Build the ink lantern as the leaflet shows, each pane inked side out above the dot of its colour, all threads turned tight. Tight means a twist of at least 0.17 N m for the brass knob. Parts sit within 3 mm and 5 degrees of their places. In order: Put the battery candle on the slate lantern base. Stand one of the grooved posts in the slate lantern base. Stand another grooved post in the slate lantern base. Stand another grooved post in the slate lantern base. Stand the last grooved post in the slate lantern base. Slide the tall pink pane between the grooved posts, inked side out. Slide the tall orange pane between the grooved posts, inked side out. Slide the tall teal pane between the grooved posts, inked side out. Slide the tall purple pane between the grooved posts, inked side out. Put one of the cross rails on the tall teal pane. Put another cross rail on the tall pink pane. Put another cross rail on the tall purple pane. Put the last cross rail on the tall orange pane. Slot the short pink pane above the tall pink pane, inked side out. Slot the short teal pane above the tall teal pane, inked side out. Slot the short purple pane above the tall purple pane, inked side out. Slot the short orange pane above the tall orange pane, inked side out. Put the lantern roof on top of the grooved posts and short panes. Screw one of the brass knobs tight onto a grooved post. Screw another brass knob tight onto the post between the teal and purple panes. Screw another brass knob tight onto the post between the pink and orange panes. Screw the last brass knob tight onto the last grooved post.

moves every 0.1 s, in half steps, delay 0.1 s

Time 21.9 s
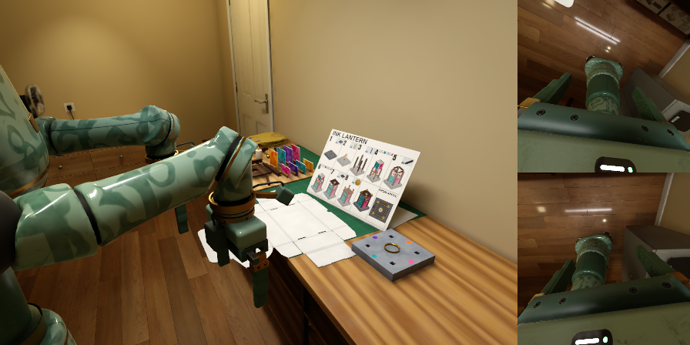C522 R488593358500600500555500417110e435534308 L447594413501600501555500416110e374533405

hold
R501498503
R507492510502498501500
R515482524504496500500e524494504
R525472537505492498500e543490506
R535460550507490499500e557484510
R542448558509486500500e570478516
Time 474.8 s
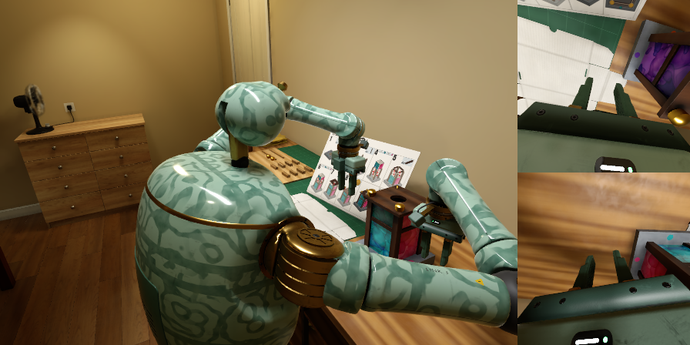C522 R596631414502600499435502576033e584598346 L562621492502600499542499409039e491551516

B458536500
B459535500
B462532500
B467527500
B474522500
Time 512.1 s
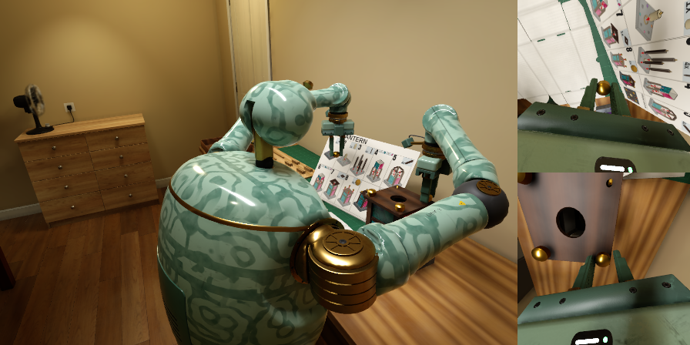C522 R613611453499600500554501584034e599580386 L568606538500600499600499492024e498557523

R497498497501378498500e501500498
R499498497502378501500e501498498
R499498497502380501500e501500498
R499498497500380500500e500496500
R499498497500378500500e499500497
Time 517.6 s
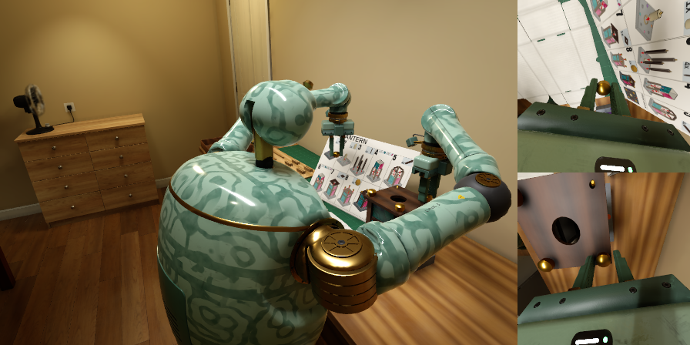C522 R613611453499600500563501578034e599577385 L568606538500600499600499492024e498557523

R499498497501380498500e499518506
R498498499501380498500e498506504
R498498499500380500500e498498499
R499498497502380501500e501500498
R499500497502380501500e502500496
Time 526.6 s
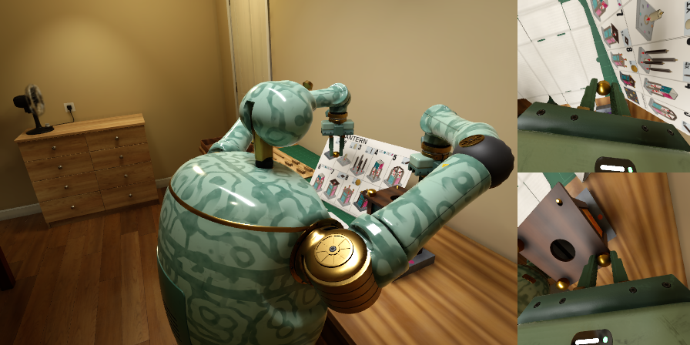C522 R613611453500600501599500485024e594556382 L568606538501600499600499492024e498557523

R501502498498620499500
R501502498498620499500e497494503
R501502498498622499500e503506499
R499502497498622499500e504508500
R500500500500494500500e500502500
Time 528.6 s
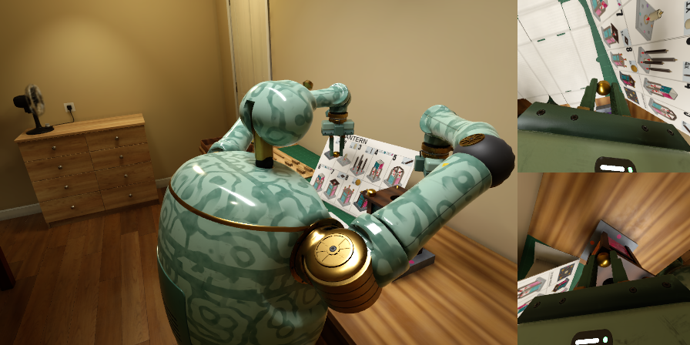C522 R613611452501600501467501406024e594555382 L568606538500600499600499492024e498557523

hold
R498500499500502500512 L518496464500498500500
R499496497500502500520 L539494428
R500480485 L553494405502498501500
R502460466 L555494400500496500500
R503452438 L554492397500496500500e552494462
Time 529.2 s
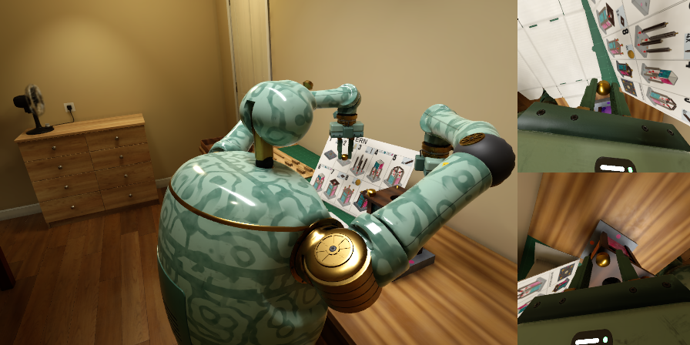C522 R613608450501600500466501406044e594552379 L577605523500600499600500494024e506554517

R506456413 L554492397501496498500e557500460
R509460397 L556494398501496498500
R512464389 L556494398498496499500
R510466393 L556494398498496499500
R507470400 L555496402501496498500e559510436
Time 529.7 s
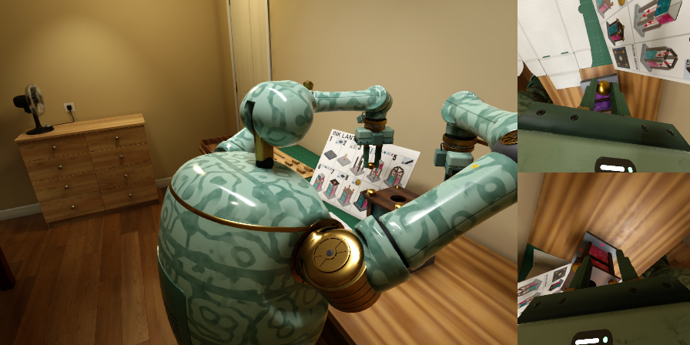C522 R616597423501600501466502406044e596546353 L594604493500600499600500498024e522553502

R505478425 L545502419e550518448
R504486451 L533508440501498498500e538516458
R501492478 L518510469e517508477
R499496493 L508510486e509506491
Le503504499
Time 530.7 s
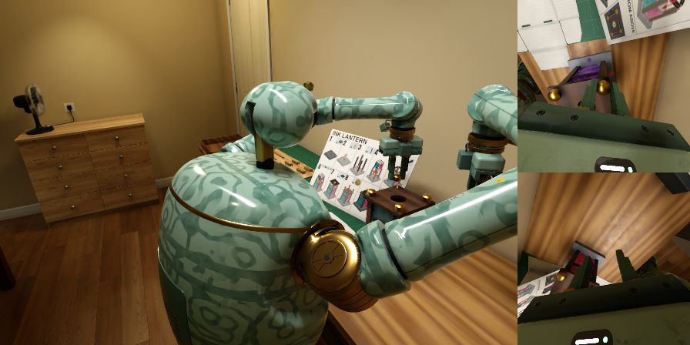C522 R617593412501600501466501406044e595546343 L601606479501600499600499500024e530557493

L502518486497500501500
L501520487
L500516491
L499512497
L498508499500506500500
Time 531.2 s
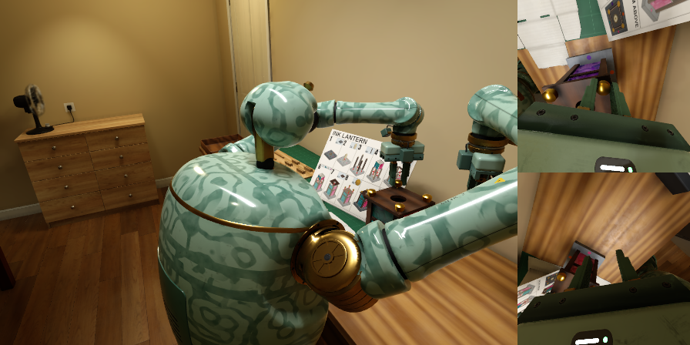C522 R617593412501600500466501406044e595546343 L602610476500600498600500500024e531559493

L499506497500548500500
L502506496500596500500
L502506496497620501500
L502506496497622501500
L502506496497622501500
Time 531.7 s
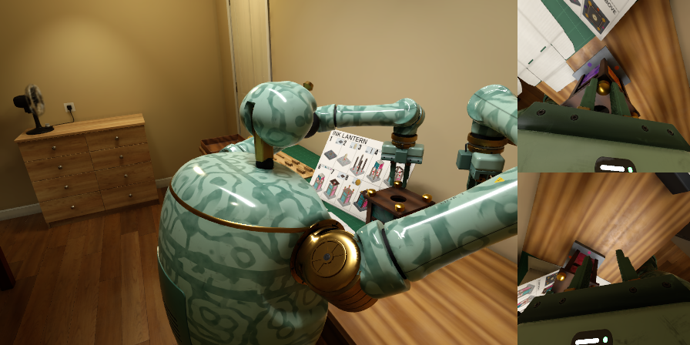C522 R617593412501600500466501406044e595546343 L602610476499600499578500437024e533564494

L500506496497624501500e506528501
L500506496497624501500
L500506496497622501500
L498506495497622501500
L498506495497622501500
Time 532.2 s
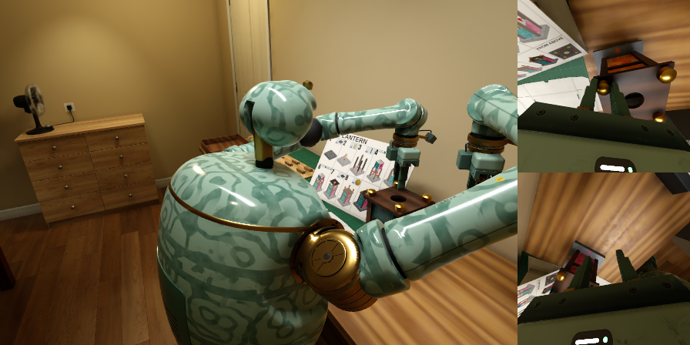C522 R617593412501600500466501406044e595545343 L602610475499600501477500403024e535571493

L497504497497622501500
L497504497497624501500
L496504498497624503500
L496504498497622503500
L496504498497622501500e501518503
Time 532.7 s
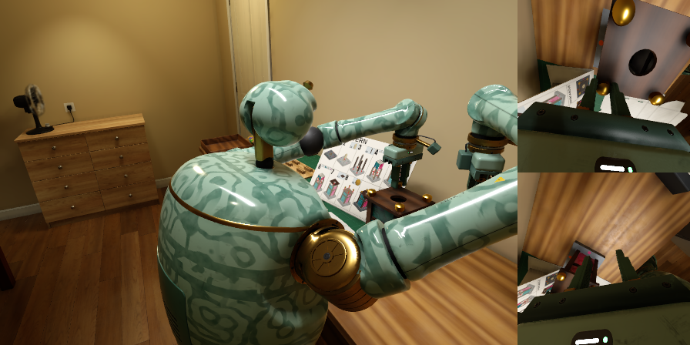C522 R617593412501600501466501406044e595545343 L602611475500600501401500489024e536579493

L496504500499622502500e498508505
L497504501499624502500e498506505
L497504501499624502500e498508505
L497504501497622501500e498506505
L499504502497622501500e498506504
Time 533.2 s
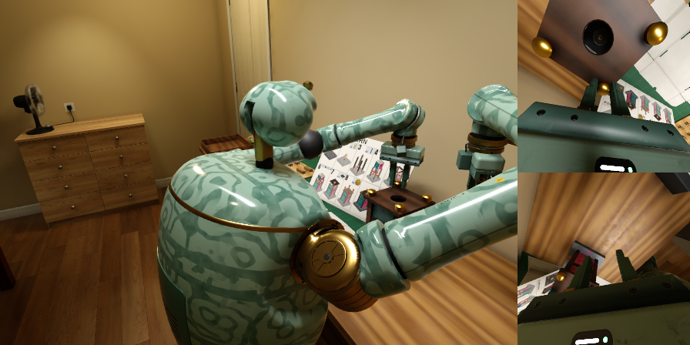C522 R617593412501600501466501406044e595545343 L601611475501600502438500578024e535580495

L499504502499622502500e499506502
L499504502499622502500e498504504
L499504502499624502500e498502504
L501504503499616502500
L500504500499574502500
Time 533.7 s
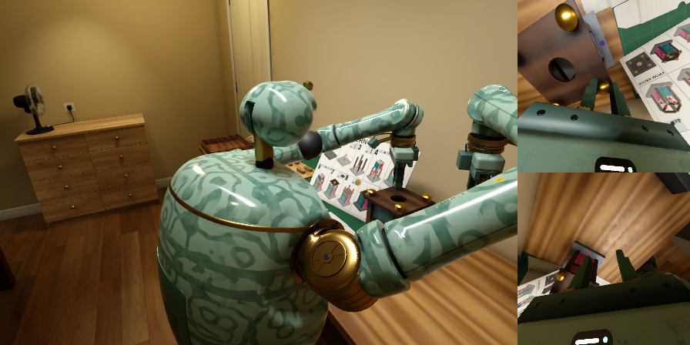C522 R617593412501600500466501406044e595545343 L601611476502600500542499591024e535581495

L500504500500530500500
hold
hold
L498506499500450500510
L496506498500400500500
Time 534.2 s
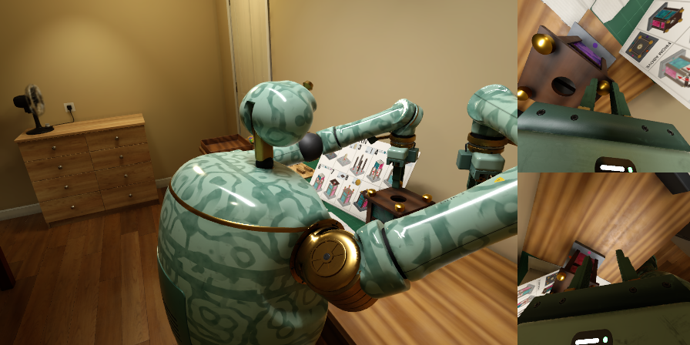C522 R617593412501600501466501406044e595545343 L601611476502600500559499581027e535581495

L496500498500380500500
L497496497500380500500
L499496497503380499500
L499498497503380499500
L499498497500380500500
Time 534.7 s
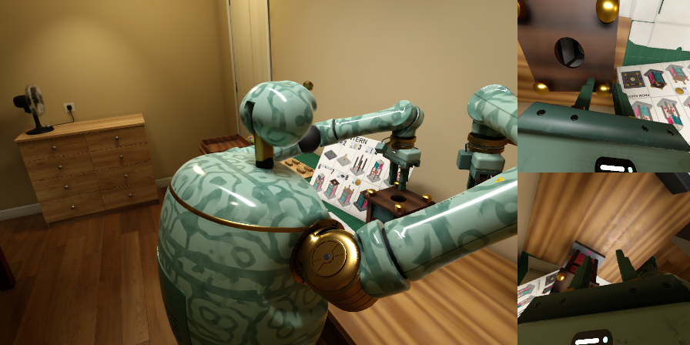C522 R617593412501600500466501406044e595545343 L601611475501600501455499589034e533573496

L499498497500380500500
L501498498503380499500
L501498498503380499500
L501498498500380500500
L500498500500380500500e497470488
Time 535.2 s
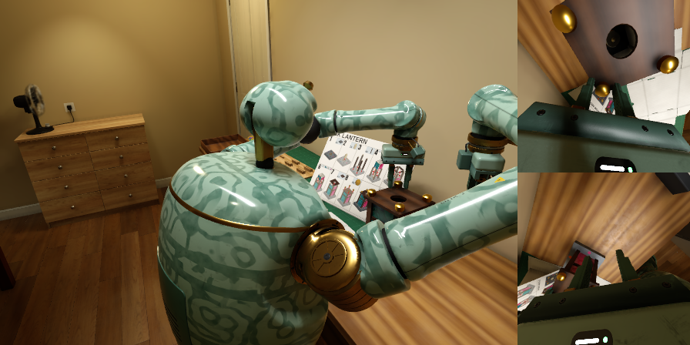C522 R617593412501600500466501406044e595545343 L602611475500600502400500500034e533565494

L500498500503380499500
L500498500503380499500e499486493
L502498501502380501500e502502495
L502498501500380500500e500506500
L501498503503380499500e501508503
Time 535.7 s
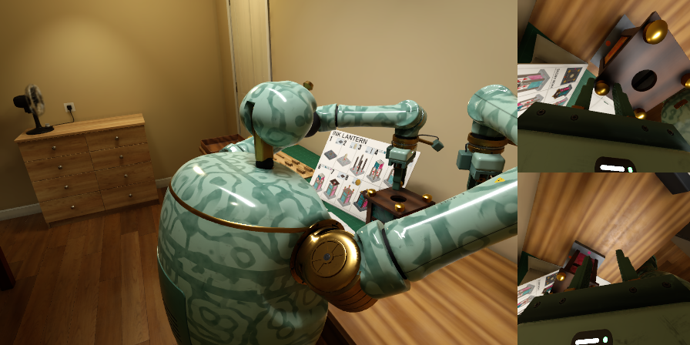C522 R617594412501600500466501406044e595546343 L602611475498600500457500410034e533562492

L499498502503382499500
L497502501500380500500e498504505
L499498502500380500500
L498500504503380499500e500500504
L497498501503380499500e498498505
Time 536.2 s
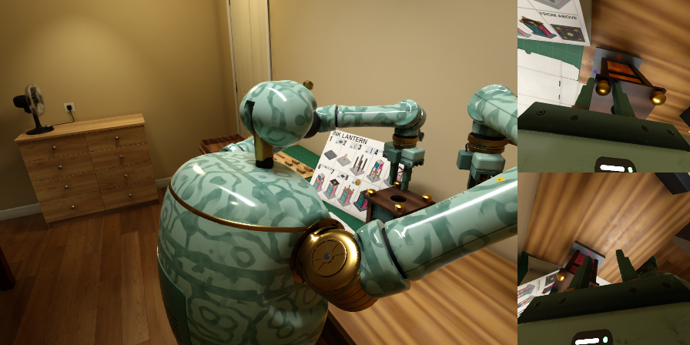C522 R617593412501600500466501406044e595545343 L602611476499600499561499421034e532561493

L496498500503380499500e495496506
L497498501502388501482
L497498501500428500500
hold
hold
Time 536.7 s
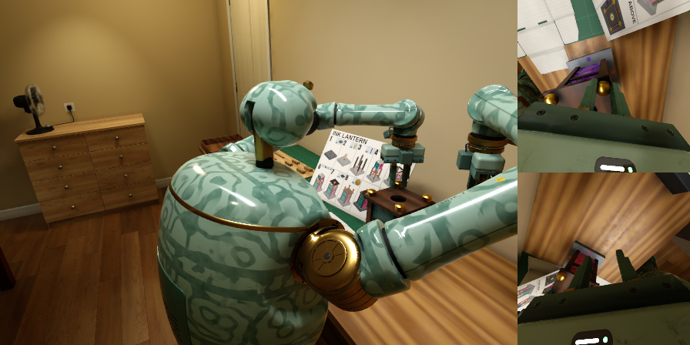C522 R617593412501600500466501406044e595545343 L602611476500600499600500496024e531559493

L500498500500508500500
L501498498500550500500
L501498498498596499500
L501498498498618499500
L502498496498622499500
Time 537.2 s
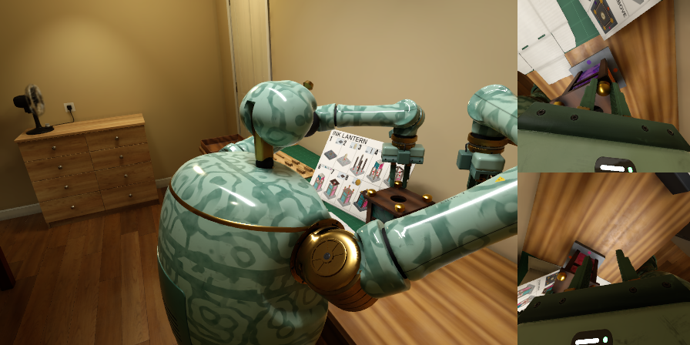C522 R617593412501600500466501406044e595545343 L602611476499600499587500451024e533564494

L500498496497620501500
L500498496497620501500
L500498496498622499500
L500498496496622498500
L498498495496622500500
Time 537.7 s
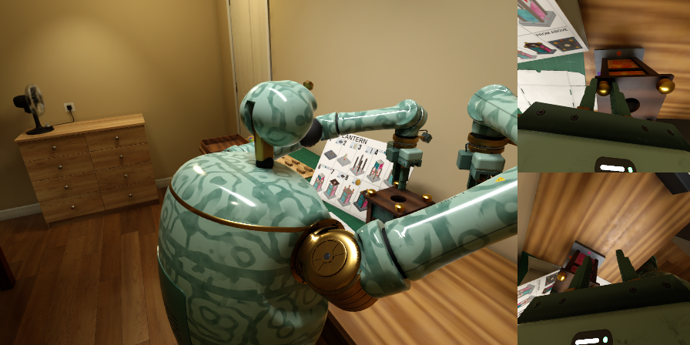C522 R617593412501600500466501406044e595545343 L602611476499600500495500400024e535571494

L498498495497622501500
L497498497497622501500
L497498497497620501500
L497498497497620501500
L496498498497622501500e503518499
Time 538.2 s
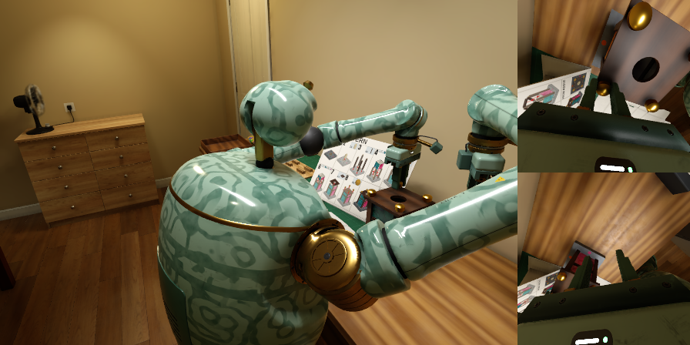C522 R617593412501600500466501406044e595545343 L602611475499600501404500472024e536579493

L496498498497620501500e498506504
L496498500500620500500e497500507
L496498500500622500500e497500507
L497500501499622502500e496502505
L497500501497622501500e498504504
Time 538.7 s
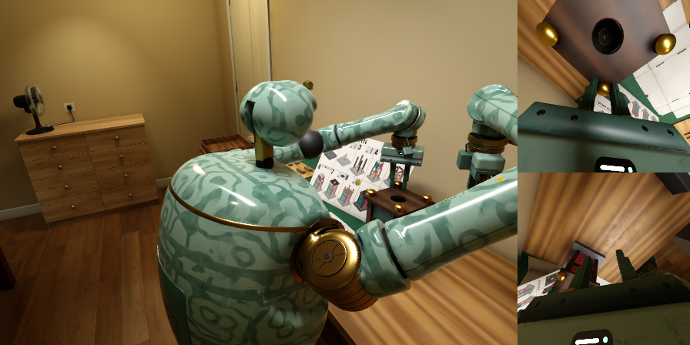C522 R617593412501600500466501406044e595545343 L601611475501600502425499566024e535580495

L497498501497622501500e498506504
L499498502497622501500e499506502
L499498502498620499500e501504503
L500498500498622499500e499502502
L500498500498614499500
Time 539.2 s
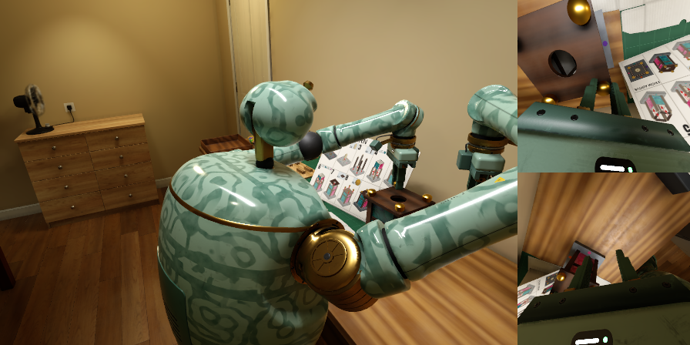C522 R617593412501600500466501406044e595545343 L601611476501600500527499596024e535581495

L500498500500572500500
hold
hold
hold
L500498500500500500500
L500498500500492500510
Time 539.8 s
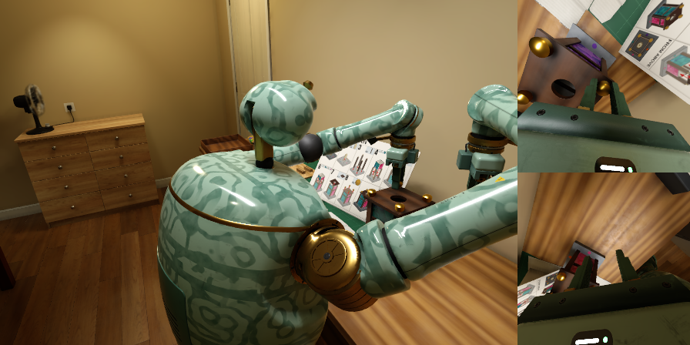C522 R617593412501600500466501406044e595545343 L601611476501600500565499576024e536583494

L499498497500450500500
L497498497500406500500
L496498498500382500500
L496498498501378498500
L499498497503378499500
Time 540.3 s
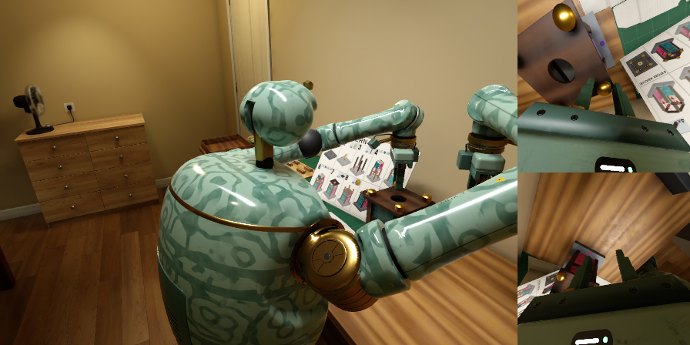C522 R617593412501600500466501406044e595545343 L601611476501600500502500600034e534576496

L499498497502380501500
L500498496500380500500
L499498497501378498500
L501498498503380499500
L501498498502380501500
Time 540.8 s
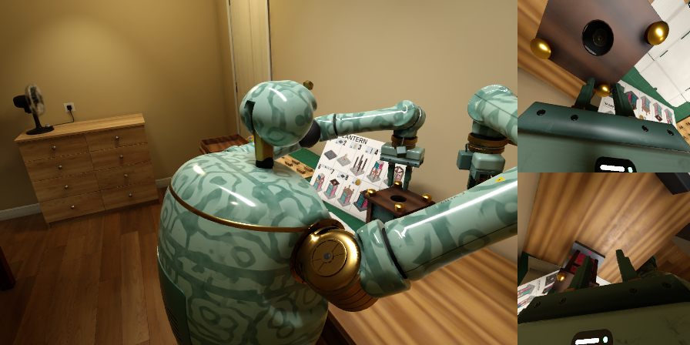C522 R617593412501600500466501406044e595545343 L602611475500600501411500545034e533568495

L501498498502380501500
L500498500503378499500
L502498501503378499500
L502498501501380498500
L501498503501380498500e501496498
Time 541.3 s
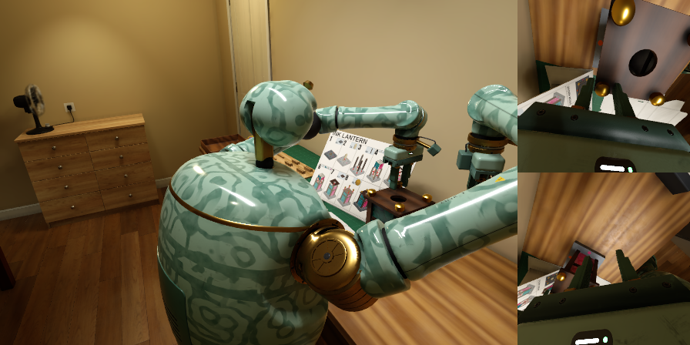C522 R617593412501600500466501406044e595545343 L602611475499600501420500440034e533561492

L499498502502378501500e502510501
L499500502502378501500e499508502
L499500502503378499500e498502504
L499498502501378498500
L497496503501378498500e495494506
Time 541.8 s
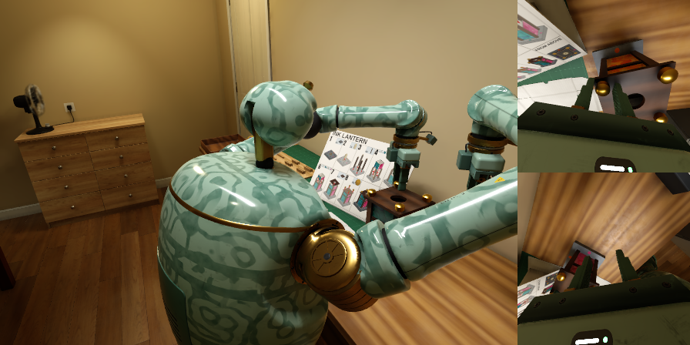C522 R617593412501600500466501406044e595545343 L603611476499600499531500405034e533562492

L497498503502380501500e496500505
L497500501502380501500e498502504
L498498499503378499500e495498506
L496498500503386499482
L496498500500428500500
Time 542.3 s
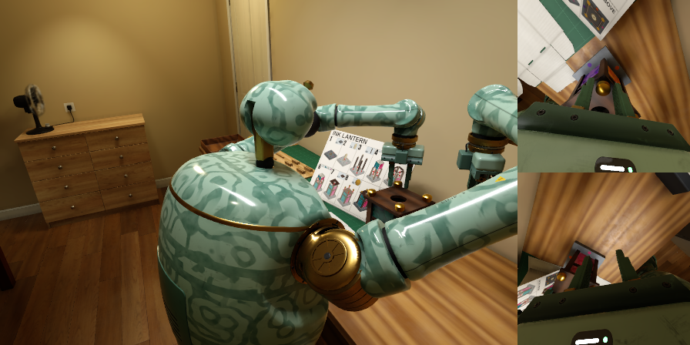C522 R617594412501600500466501406044e595546343 L602611476500600499599500484025e532560493

hold
hold
L500498500500508500500
L500498500500550500490
L501498498498596499500
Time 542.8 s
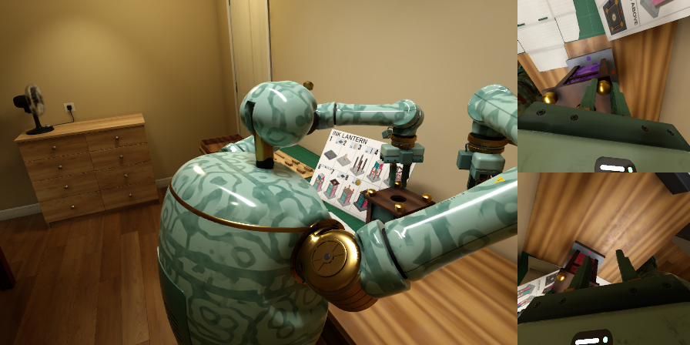C522 R617593412501600501466501406044e595545343 L602611476500600499598500481024e532561493

L503498499498618499500
L501498498498620499500
L502498496498620499500
L502498496497620501500
L502498496497622501500
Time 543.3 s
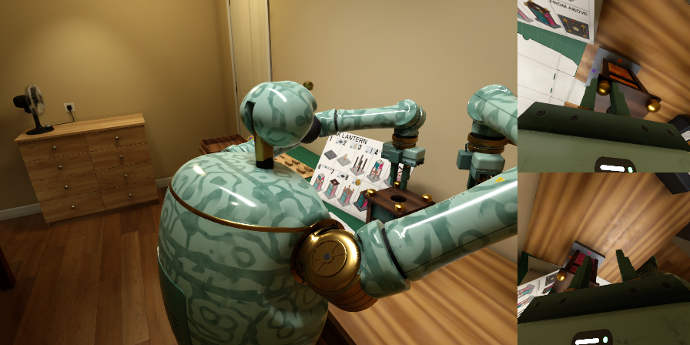C522 R617593412501600500466501406044e595545343 L602611476498600500528500404024e534569494

L501498494498618499500
L500498496498588499500
L500498496498558499500
L500498496497544501500
L500498496497540501500
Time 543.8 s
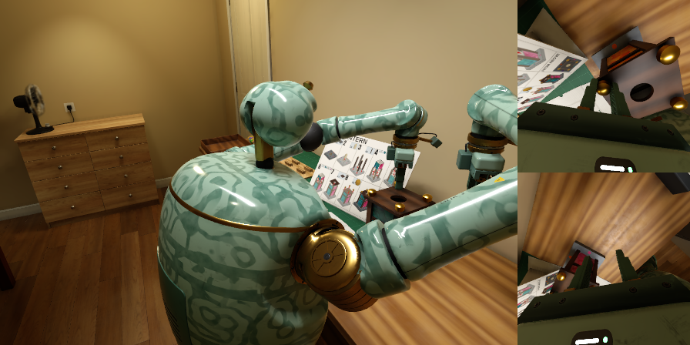C522 R617593412501600500466501406044e595545343 L602611476499600501459500409024e535574493

L500498496498540499500
L500498496498546499500
L500498496497572501500
L498498495497602501500
L498498495497618501500
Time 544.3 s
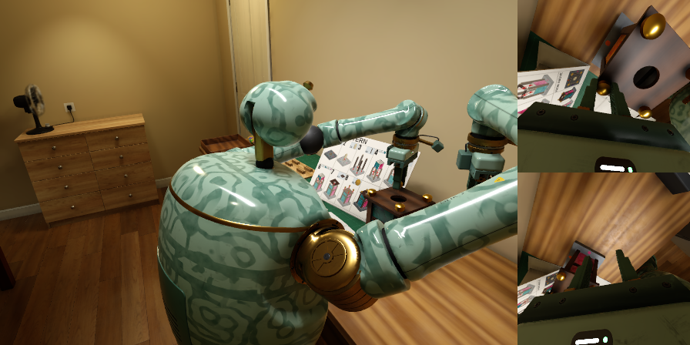C522 R617593412501600500466501406044e595545343 L602611476499600501419500442024e536578493

L497498497497622501500e503516499
L497498497497622501500e499506502
L496498498499622502500e499502502
L496498498499620502500e496500505
L496498500499616502500e498498505
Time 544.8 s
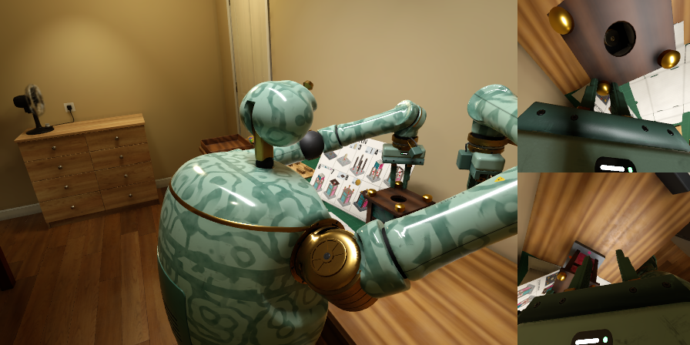C522 R617593412501600500466501406044e595545343 L602611475500600502412500548024e536580494

L496498500499588502500
L497498501499558502500e500502500
L497498501500544500500e498496504
L497498501500540500500
L497498501500540500500
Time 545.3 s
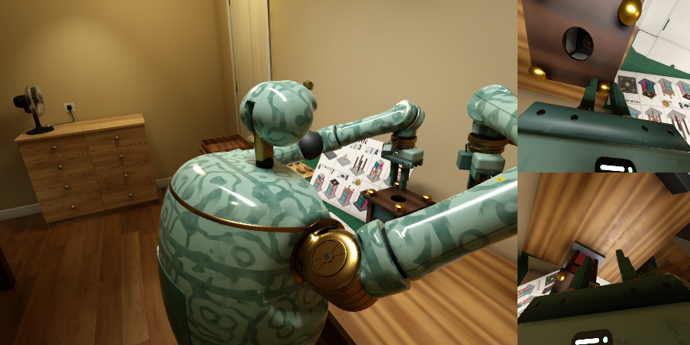C522 R617593412501600500466501406044e595545343 L601611475501600501461500592024e535581495

L500498500500546500500e500498500
L500498500500574500500e499496502
L499498502500602500500e499500502
L499498502500618500500e500504500
L499498502499612502500e498500499
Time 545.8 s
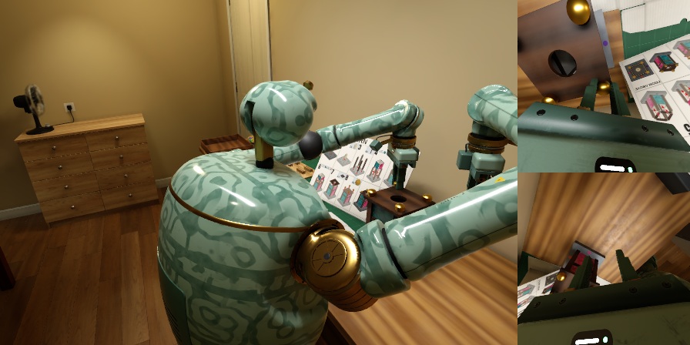C522 R617593412501600500466501406044e595545343 L601611476501600500527500596024e535581495

L499498502500572500500
L500498500500526500500
hold
hold
L498498499
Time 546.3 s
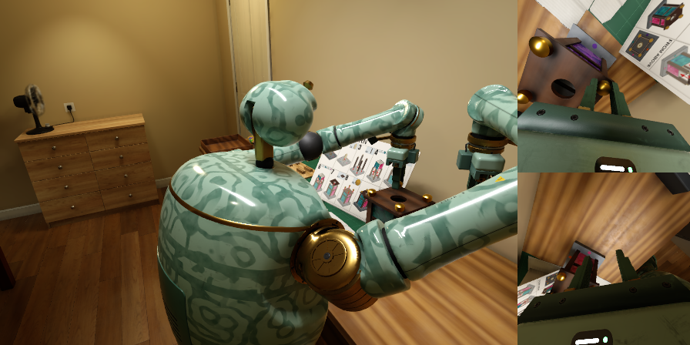C522 R617593412501600500466501406044e595545343 L601611476501600500565500576024e535581495

hold
L498498499500474500510
L496498498501426498500
L497498497501392498500
L497498497500380500500
L498498499500378500500
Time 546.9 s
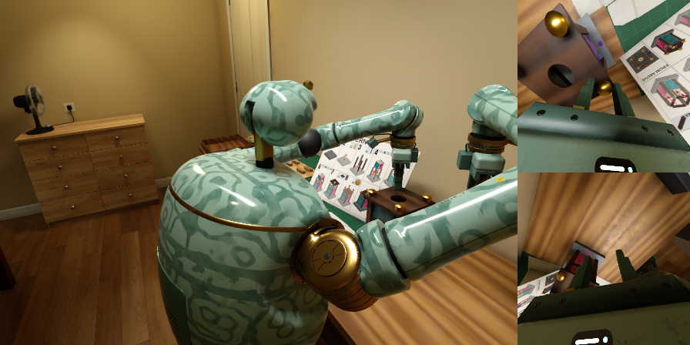C522 R617593412501600500466501406044e595545343 L601611476502600500513500599034e534576496

L498498499502378501500
L499498497502378501500
L500498496503380499500
L501498498503380499500
L501498498501380498500
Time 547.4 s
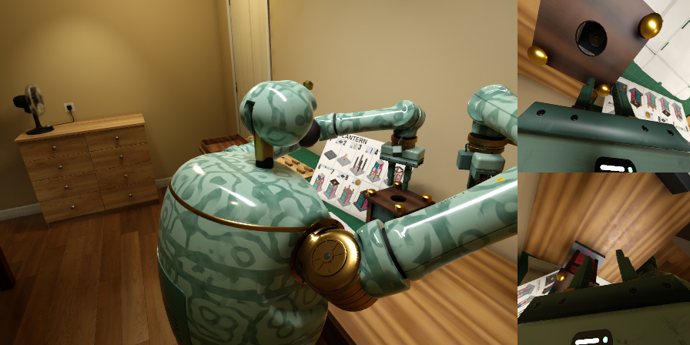C522 R617593412501600500466501406044e595545343 L602611475500600502411499545034e533567495

L501498498501380498500
L500498500502378501500
L500498500502378501500
L502498501503380499500
L502498501503380499500e500498496
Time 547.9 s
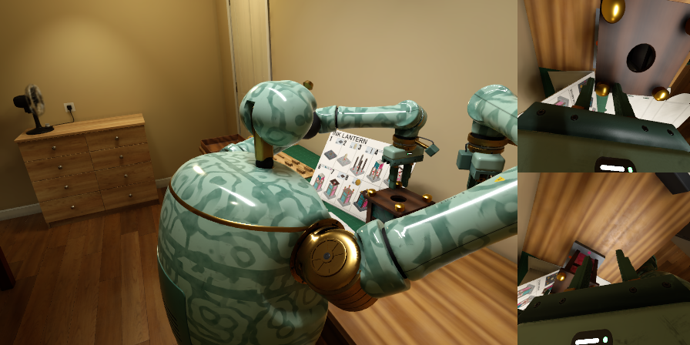C522 R617593412501600500466501406044e595545343 L602611475499600501414500448034e533561492

L499498502501380498500e504504502
L499500502500380500500e503510503
L499496502500378500500e504506502
L499500502502378501500
L499498502503378499500e496498505
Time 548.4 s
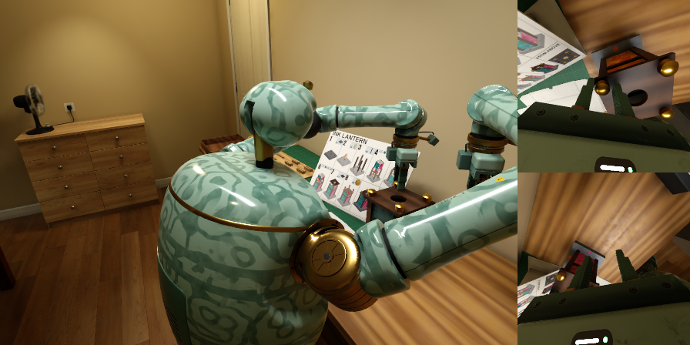C522 R617593412501600500466501406044e595545343 L602611476498600499509499400034e533562492

L497498503503380499500e496502509
L497498503503380499500e497502507
L497500501502380501500
L496498498501378498500e495492506
L496498498501404498482
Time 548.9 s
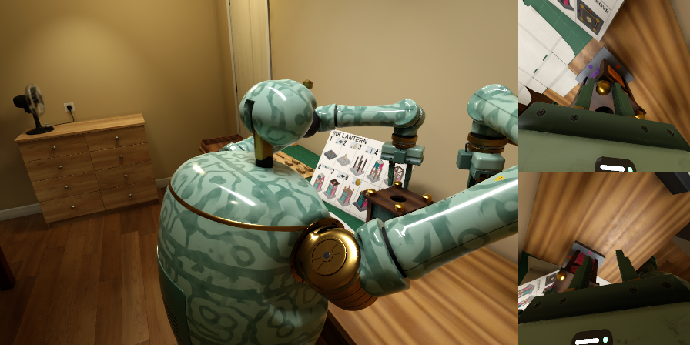C522 R617593412501600500466501406044e595545343 L602611476499600499593500464034e532561493

L497498501500452500500
L499498502
hold
L499498502500528500500
L500498500500576500500
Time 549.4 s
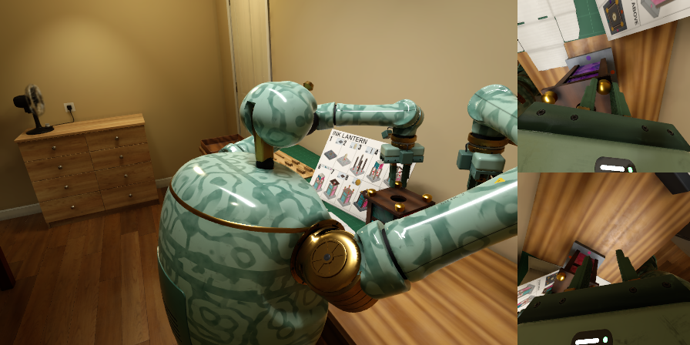C522 R617593412501600501466501406044e595546343 L602611476500600498600499494024e531561494

L502498501500610500500
L503498499498620499500
L503498499497622501500
L502498496497622501500
L502498496498622499500
